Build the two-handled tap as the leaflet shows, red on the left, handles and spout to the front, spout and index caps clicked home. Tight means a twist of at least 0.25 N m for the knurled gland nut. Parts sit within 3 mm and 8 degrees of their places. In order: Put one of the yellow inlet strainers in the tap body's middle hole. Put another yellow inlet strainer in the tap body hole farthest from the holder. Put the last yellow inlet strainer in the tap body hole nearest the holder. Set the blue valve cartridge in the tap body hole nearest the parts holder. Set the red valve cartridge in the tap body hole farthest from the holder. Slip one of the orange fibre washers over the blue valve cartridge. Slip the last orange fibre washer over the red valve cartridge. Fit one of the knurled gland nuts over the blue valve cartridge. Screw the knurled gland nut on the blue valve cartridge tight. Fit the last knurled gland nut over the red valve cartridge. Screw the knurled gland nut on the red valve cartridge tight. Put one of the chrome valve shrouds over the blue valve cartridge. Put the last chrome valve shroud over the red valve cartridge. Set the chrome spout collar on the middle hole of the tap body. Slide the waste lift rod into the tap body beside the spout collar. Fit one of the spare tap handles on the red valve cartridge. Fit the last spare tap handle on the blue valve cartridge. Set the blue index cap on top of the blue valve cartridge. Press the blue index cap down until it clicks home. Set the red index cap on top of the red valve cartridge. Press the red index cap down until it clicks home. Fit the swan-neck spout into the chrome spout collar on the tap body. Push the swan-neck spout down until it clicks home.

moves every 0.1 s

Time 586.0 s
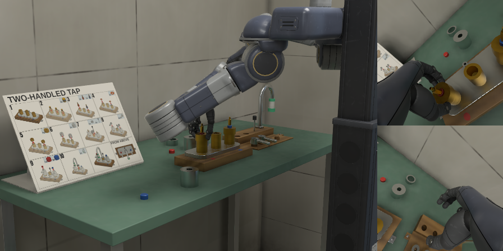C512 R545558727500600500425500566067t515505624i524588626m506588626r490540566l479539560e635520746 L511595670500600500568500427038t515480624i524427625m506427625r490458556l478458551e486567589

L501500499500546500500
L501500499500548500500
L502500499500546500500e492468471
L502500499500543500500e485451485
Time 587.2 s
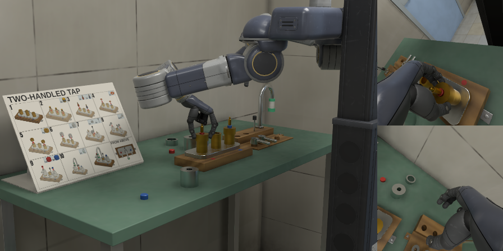C512 R545558727500600500425500566067t515505624i524588626m506588626r490540566l479539560e635520746 L511595671501600500402501482037t515480624i524427625m506427625r490458556l478458551e477546591

L501500498500550501500e500489551
L501500498500550500500e503483551
L501500498500550500500
L501500498500550501500e508476544
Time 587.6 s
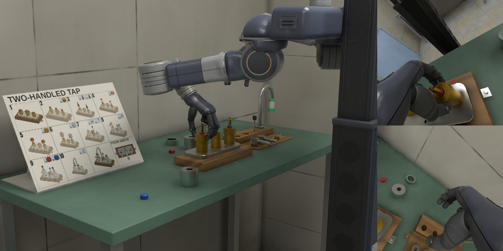C512 R545558727500600500425500566067t515505624i524588626m506588626r490540566l479539560e635519746 L512595671501600500417501555037t516480624i524427625m506428625r490458556l478458551e478541612

L501500498500550501500e510458543
L501500498500539501500e510460533
L500500498500518500500
L500500498500504500500
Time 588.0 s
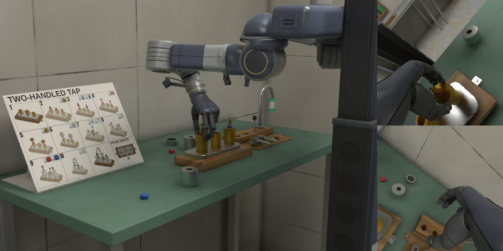C512 R545558727500600500425500566067t515505624i524588626m506588626r490540566l479539560e635519746 L512595671501600500449500586037t516480624i524427625m506428625r490458556l478458551e481527625

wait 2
Lt501485497i499507498m500506498
Lt501500500i500501500m500501500
Lt500502500i500498500m500499500
Lt500502500i500497500m500497500
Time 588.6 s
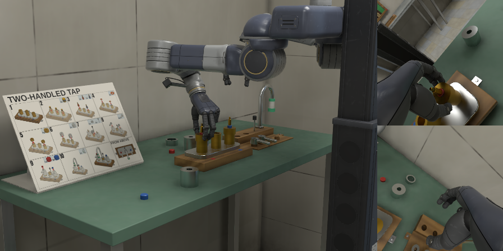C512 R545558727500600500425500566067t515505624i524588626m506588626r490540566l479539560e635519746 L512595670500600500449500586042t516483624i524426625m506427625r490458556l478458551e481527625

Lt500503500i500496500m500496500
Lm500496500
Lm500498500
Lt499500500r500501504l500501501
Ll501502505
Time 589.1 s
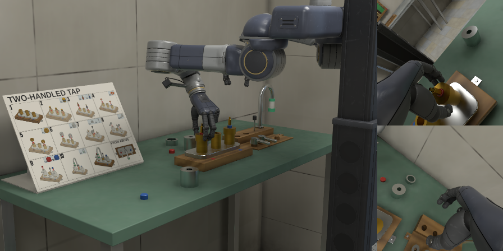C512 R545558727500600500425500566067t515505624i524588626m506588626r490540566l479539560e635519746 L512595670500600500449500586047t516485624i524423625m506423625r490458557l478458552e481527625

Lt499499500r500501507e499513497
Lr500501505l500501503e499527495
Lr500501504l500500502e501529498
L500499499500495500500r500500502l500500502
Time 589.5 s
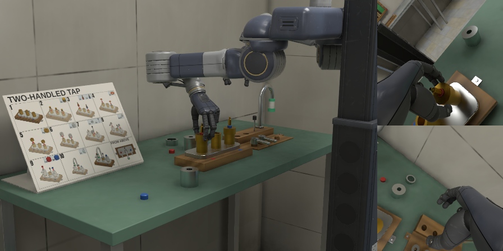C512 R545558727500600500425500566067t515505624i524588626m506588626r490540566l479539560e635519746 L512595671500600500449500586047t515484624i524423625m506423625r490460564l478460556e481536624

L500500498500475500500r500500502e494506484
L501500498500456500500l500500502
L500500498501448500500e489510460
L500500499501447500500
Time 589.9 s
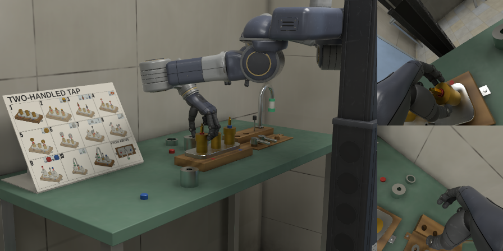C512 R545558727500600499425500566067t515505624i524588626m506588626r490540566l479539560e635519746 L512595670500600500411500545047t515484624i524423625m506423625r490460566l478460559e478539612

L501499499500446500500e493507449
L501499499500446500500
L500499499500447500500e500504447
L500499499501447500500
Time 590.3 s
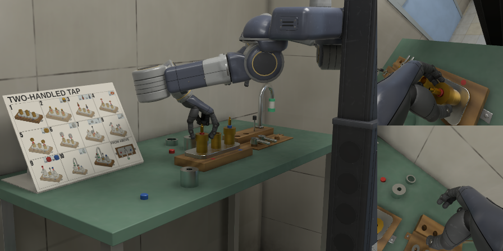C512 R545558727500600500425500566067t515505624i524588626m506588626r490540566l479539560e635520746 L511595670500600500406500465047t515484624i524423625m506423625r490460566l478460559e476542589

L501500498501450500500e505494457
L501500499500453499500
L501499499500458499500e502479478
L501499500500464500500
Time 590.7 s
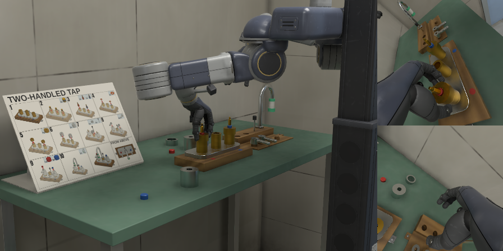C512 R545558727500600500425500566067t515505624i524588626m506588626r490540566l479539560e635520746 L511595670500600500452500412047t515484624i524423625m506423625r490460566l478460559e478536574

L501500500500467500500e499477498
L501500499500467500500
L502499499500466500500
L501499500501465500500
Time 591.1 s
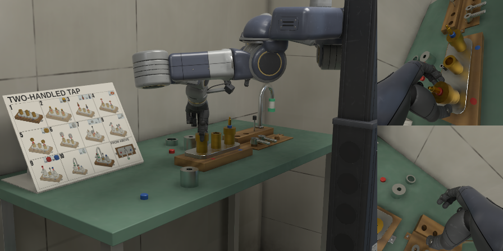C512 R545558727500600500425500566067t515505624i524588626m506588626r490540566l479539560e635520746 L512595670500600499501499400047t515484624i524422625m506422625r490460566l478460559e477532574

L500499500501462500500
L500499500500455500500
L500499501500449500500e499529556
L500500501500447501500
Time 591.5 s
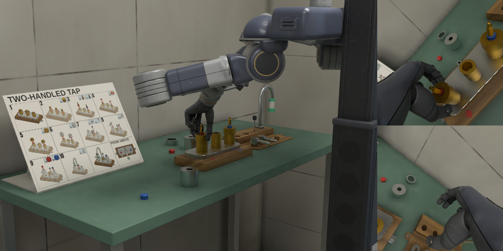C512 R545558727500600500425500566067t515505624i524588626m506588626r490540566l479539560e635519746 L512595670501600500563500422047t515484624i524422625m506423625r490460566l478460559e477546589

L500500500499446501500e509518571
L501501499499446500500e509496568
L501499499499455501500e507479555
L500498499499475501500
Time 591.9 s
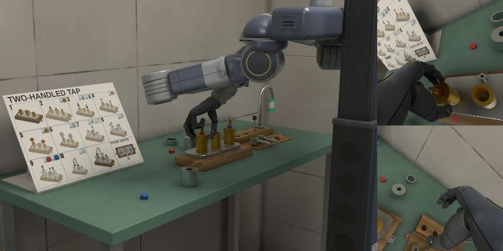C512 R545558727500600500425500566067t515505624i524588626m506588626r490540566l479539560e635519746 L512595671500600501599500487047t515484624i524422625m506423625r490460566l478460559e480546616

Le502495509
hold
Lt500495500i500505500m500505500
hold
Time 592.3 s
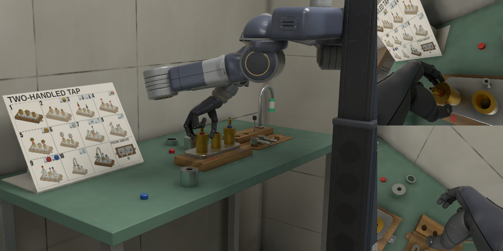C512 R545558727500600500425500566067t515505624i524588626m506588626r490540566l479539560e635520746 L512595670500600500600500494045t515484624i524423625m506423625r490460566l478460559e481545618

Lt500495500i500505500m500505500
Lt500498500i500501500m500501500
Lt501487498i499506499m500506498r500500499l501500499
Lt502476494i498511497m500511496r500500497l501500497
L501500499500509500500t502471491i498515496m500514495e496489495
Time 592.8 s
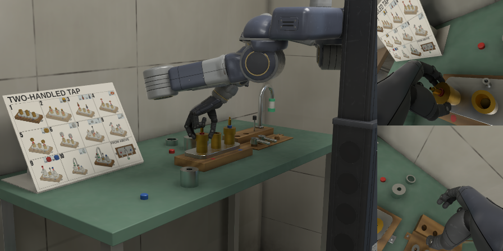C512 R545558727500600500425500566067t515505624i524588626m506588626r490540566l479539560e635520746 L512595670500600500600500492038t515480624i524426625m506427625r490460564l479460557e481545618

L501500499500530500500t502472492r500500497e488473477
L500500499500546500500t502472492i499515497m500514496r500500497l500500498
L500500499500552500500l500500498e486472441
L501500499500553500500r500500497l500499498
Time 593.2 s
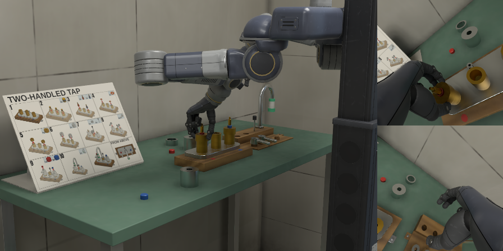C512 R545558727500600500425500566067t515505624i524588626m506588626r490540566l479539560e635519746 L511595670500600499572500431037t515479624i524427625m506427625r490460561l479460555e475533602

L501500499500553499500e499469436
L501500499500550499500r500499497l500499498
L502500499501540499500e506466470
L502500499501532499500
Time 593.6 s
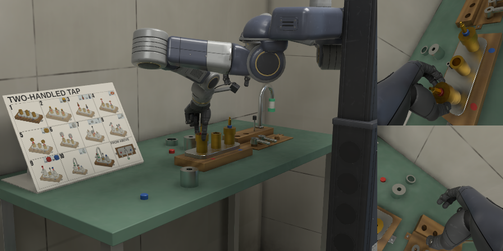C512 R545558727500600500425500566067t515505624i524588626m506588626r490540566l479539560e635519746 L511595670500600500518500402037t516479624i524427625m506427625r490459558l479459553e476519581

L502500499500526499500r500499498l500499498e505473497
L501500499501515499500
hold
L501500499500500500500r499498499
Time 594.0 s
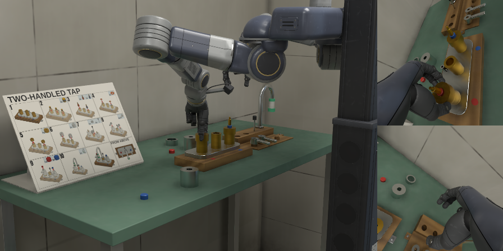C512 R545558727500600500425500566067t515505624i524588626m506588626r490540566l479539560e635520746 L511595670500600501493501400037t515479624i524427625m506427625r491459556l478458551e478511579

hold
hold
L501499499500504500500e500504499
L501500499500509500500e499506496
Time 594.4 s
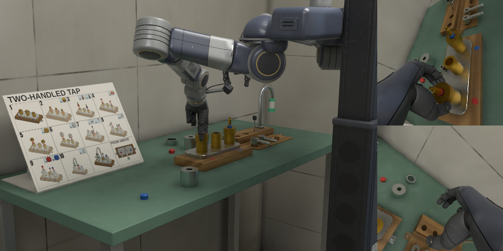C512 R545558727500600500425500566067t515505624i524588626m506588626r490540566l479539560e635520746 L511595670500600500489500401037t515479624i524427625m506427625r490457556l478458551e478512579

L502500499500516500500e500502500
L501500499499522500500e498512497
L501500499499524500500e497535494
L501500499500526500500e497548494
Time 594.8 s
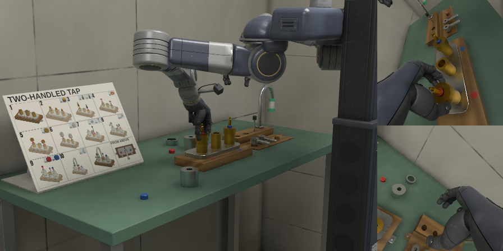C512 R545558727500600499425500566067t515505624i524588626m506588626r490540566l479539560e635520746 L511595670500600500458500409037t515479624i524427625m506427625r490457556l478458551e477520577

L501500499501533500500e499557502
L501500499500542500500
L501500498500549500500
L502500498500553501500
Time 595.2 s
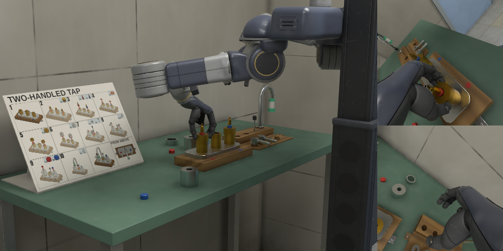C512 R545558727500600500425500566067t515505624i524588626m506588626r490540566l479539560e635519746 L511595671500600500411501454037t515479624i524427625m506427625r490457556l478458551e476538583

L502500498500554501500e498503553
L501500498500554501500
L501500498500554501500e504488557
L501500498499554501500e507482553
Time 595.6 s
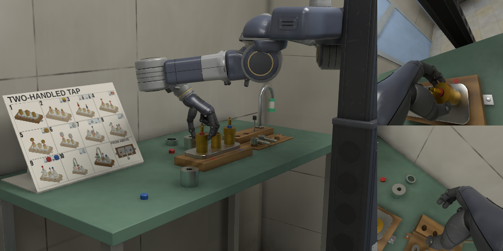C512 R545558727500600500425500566067t515505624i524588626m506588626r490540566l479539560e635519746 L512595671501600501406500534037t515480624i524427625m506428625r490457556l478458551e476537606

L501500498499554501500
L501500498500554501500e514478547
L500500498500542501500e512471535
L500500498500520501500
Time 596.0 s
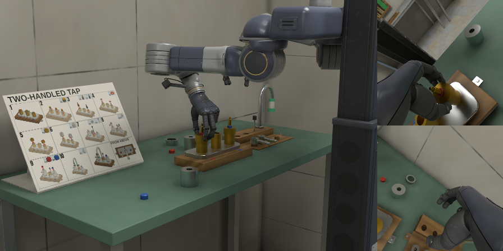C512 R545558727500600500425500566067t515505624i524588626m506588626r490540566l479539560e635519746 L512595671501600500448500586037t517480624i524427625m506428625r490457556l478458551e481528624

hold
hold
L500500498500500500500
hold
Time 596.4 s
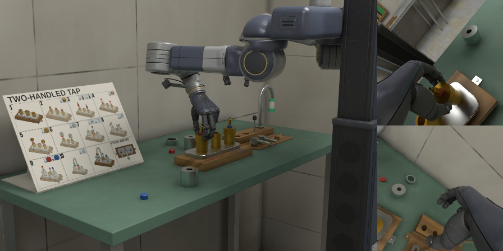C512 R545558727500600500425500566067t515505624i524588626m506588626r490540566l479539560e635519746 L512595671502600500450501586037t517480624i524427625m506428625r490457556l478458551e481528625

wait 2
Lt500475493i498512497m500511496
Lt500489498i499505499m500505499
Lt500501500i500499500m500499500
Lt500502500i500498500m500498500
L500500499t500502500i500497500m500497500
Lt500503500i500496500m500496500
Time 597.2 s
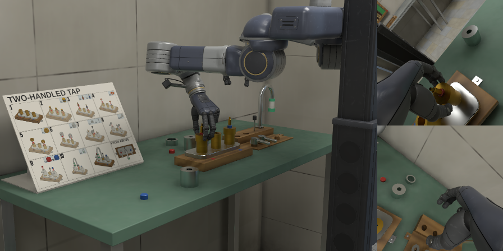C512 R545558727500600500425500566067t515505624i524588626m506588626r490540566l479539560e635519746 L512595670502600500450501586043t517484624i524425625m506426625r490457556l478458551e481528625

hold
Li500499500m500497500
Lt499500500r500501502l500501501
L500499499500500501500t499499500r500502506l501502505e500509499
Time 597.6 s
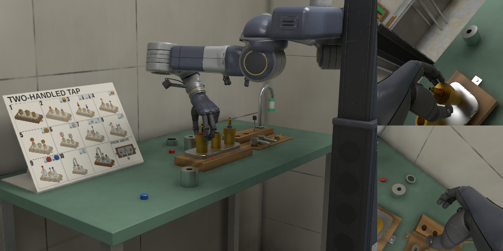C512 R545558727500600500425500566067t515505624i524588626m506588626r490540566l479539560e635519746 L512595671501600500449501586048t516486624i524423625m506422625r490458557l478459551e481528625

Lr500502505l500502504e500520498
Lt499499500r500502504l501502506e500523496
Lt499499500r500502503e501525496
L500500498500490501500r500501503l501500504
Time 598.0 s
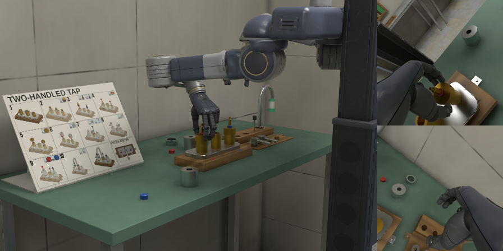C512 R545558727500600499425500566067t515505624i524588626m506588626r490540566l479539560e635519746 L512595671501600500448500585047t515484624i524423625m506422625r490461563l479461558e482537624

L500500498500468501500l500500502e491491480
L500500498501452500500r500500502e486482467
L499500498501447500500r500500502
L500499498500446499500
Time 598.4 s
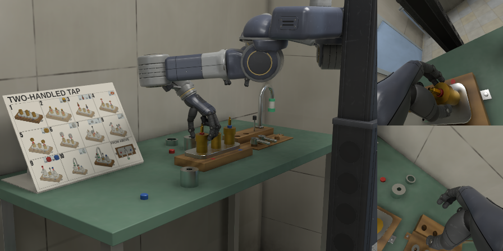C512 R545558727500600500425500566067t515505624i524588626m506588626r490540566l479539560e635519746 L511595670499600500405499531046t515484624i524423625m506422625r490461565l478461559e477535611

L501499499500446499500r500499501
L501499499501446500500e497504446
L501499499501446500500
L500500499500448500500e503493454
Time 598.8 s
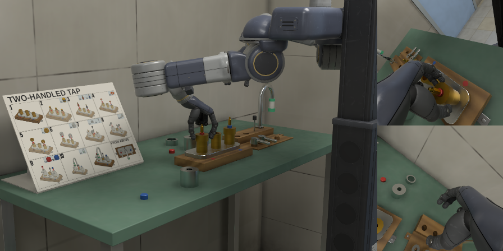C512 R545558727500600499425500566067t515505624i524588626m506588626r490540566l479539560e635520746 L512595670500600500409500459046t515484624i524423625m506422625r490460566l478461559e476538587

L500500499500451500500
L501499499501455500500e503468476
L502499500501464500500e501452492
L501500500500471500500e501451504
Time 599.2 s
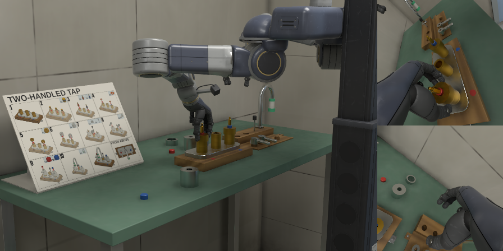C512 R545558727500600500425500566067t515505624i524588626m506588626r490540566l479539560e635519746 L511595670499600500458499409046t515484624i524423625m506422625r490460566l478461559e477524576

L501500500500474499500
L501499499501475499500
L502500498500474500500
L501499499500473500500
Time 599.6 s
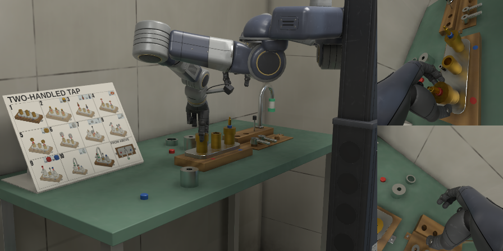C512 R545558727500600500425500566067t515505624i524588626m506588626r490540566l479539560e635519746 L512595670500600499496499400047t515484624i524423625m506422625r490460566l478461559e477514579

L500499500501472500500i499500500
L499499500500469500500m501501500e495531509
Re499500500 L500499501500460500500e495532528
L500500501500451500500
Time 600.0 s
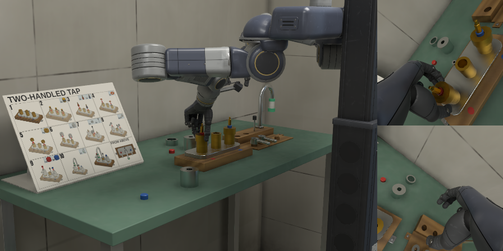C512 R545558727500600500425500566067t515505624i524588626m506588626r490540566l479539560e635519746 L512595670501600500549500413046t515484624i523423625m507423625r490460566l478461559e475528584

L500499501500447500500e501532562
L501499500500446501500e507527569
L502500499499446501500e512509570
L502501498499450500500e513488560
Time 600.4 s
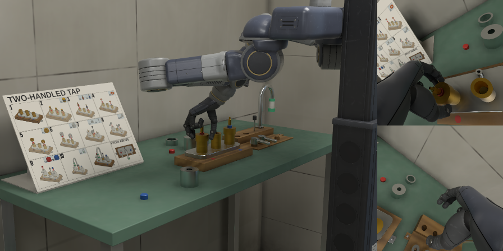C512 R545558727500600500425500566067t515505624i524588626m506588626r490540566l479539560e635519746 L512595670501600501597500475046t515484624i523423625m507423625r490460566l478461559e477538611

L501499499499469501500e509486536
L501499499499489501500
hold
Lt500496500i500504500m499504500
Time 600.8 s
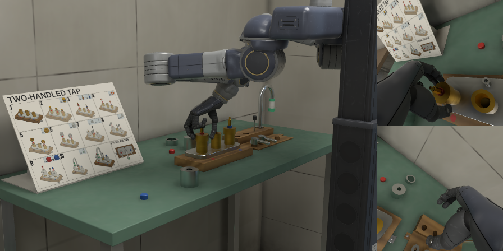C512 R545558727500600500425500566067t515505624i524588626m506588626r490540566l479539560e635519746 L512595670500600500600500494046t515484624i523423625m507423625r490460566l478461559e480535620

L500500499t500495500m499505500
Lt500495500i500505500m500505500
Lt500499500i501500500m500501500
Lt501489498i500505499m500505498r500500499l501500499
Lt502478495i499510498m500510497r500500497l501500497
Lt502471492i498514497m500514495
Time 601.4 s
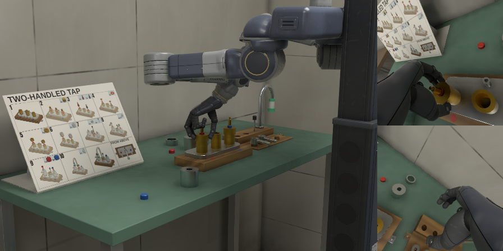C512 R545558727500600500425500566067t515505624i524588626m506588626r490540566l479539560e635519746 L512595670500600500600500493039t515480624i524426625m506426625r490460565l479461558e480535620

Lr500500497e500507498
Lt503472492i498515497m499515495r500500497l501499497e501517496
Le501522494
L500500500500514500500r500500497e496514483
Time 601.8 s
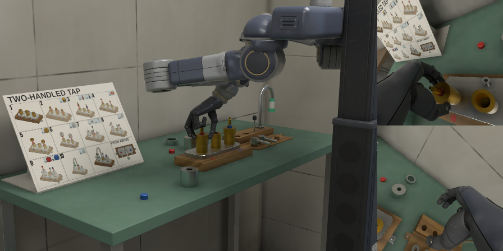C512 R545558727500600500425500566067t515505624i524588626m506588626r490540566l479539560e635519746 L512595670500600500600500493038t514479624i523426625m505427625r490460561l479460555e480541619

L500500500501536500500t503476494i499513498m500512497r500499497l500500498
L500499499501550500500t503478495i499511498m501510497l500500498e484477446
L500500499500554500500t503475494i499512498m501512497r500499497e487469437
L501500500500553500500l500499499
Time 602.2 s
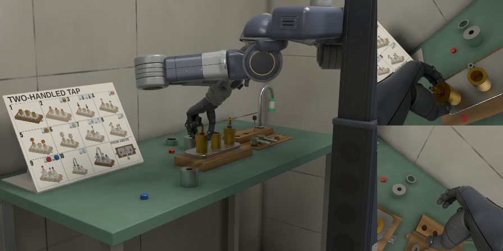C512 R545558727500600500425500566067t515505624i524588626m506588626r490540566l479539560e635519746 L511595670500600500574500433038t516480624i523426625m506427625r490459558l479460552e475534598

L502500499500552500500t502472492i499514497m500513496r500499498l500499499e501468441
L502500499500546499500t502470491
L502500499500536499500t502471491r499499499l500499499
L503500499500529499500i499515496r499499499
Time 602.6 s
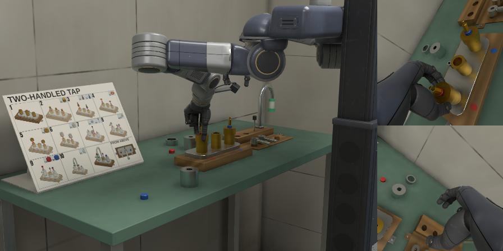C512 R545558727500600500425500566067t515505624i524588626m506588626r490540566l479539560e635519746 L511595670500600499515500401038t516479624i524426625m506427625r490458556l479459551e476520580

L503500499500527499500e504475497
L503500499500527499500e503483500
L502500499500525500500
L502500499500524500500e498520496
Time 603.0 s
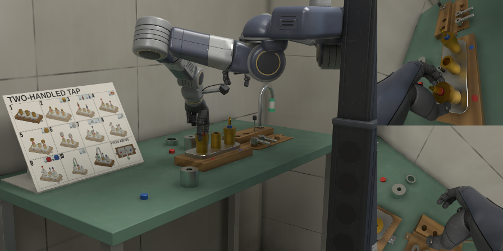C512 R545558727500600500425500566067t515505624i524588626m506588626r490540566l479539560e635519746 L511595670500600500476500403037t515479624i524426625m506427625r490458556l478458551e478512579

L502500499500525500500e496544490
L502500499500527500500t502480495i498511498m500511497r500499499
L502500499500535500500t502478494i498512497
L502500498500542500500t502474493i498514497m500513496r500499500
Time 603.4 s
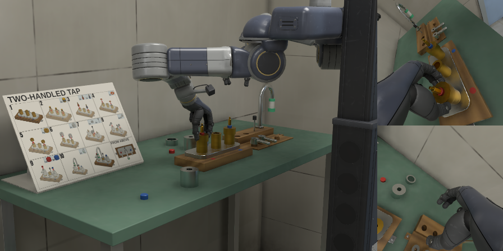C512 R545558727500600500425500566067t515505624i524588626m506588626r490540566l479539560e635519746 L511595671500600500437500422038t515479624i524426625m506427625r490457555l478458551e476529578

L502500498500548500500t502472492i498515497m500514495e496521534
L502500498499552500500t503474492
L502500498499554501500t503472492e499505554
L502500498500554501500e502497554
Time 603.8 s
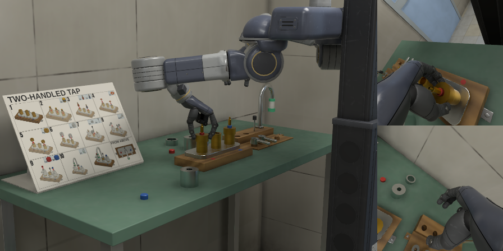C512 R545558727500600500425500566067t515505624i524588626m506588626r490540566l479539560e635519746 L511595671500600500401500488038t514480624i523427625m506427625r490457556l478458551e475536596

L501500498500554501500
L501500498500554501500t504471492e510495553
L501500498499554501500e513491550
L500500498499554501500e514478544
